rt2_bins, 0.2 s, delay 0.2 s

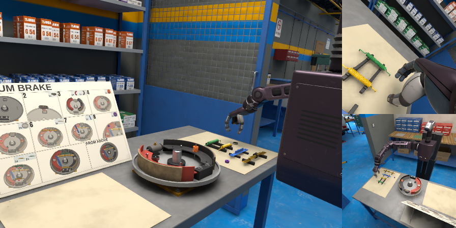R 578 -393 74, 0 0 -100, 99 16 0, 38, tips 13 14 105, 20 64 105, 6 65 105, -8 34 56, -18 33 50. Base. Camera -137 550 378, 76 -61 -22, -61 -79 8

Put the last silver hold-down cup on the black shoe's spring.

0 129 125 121 128 128 128 136 128 128 128 128 128 128 128 128 128 128 128 128 128 128 128 128 128 128
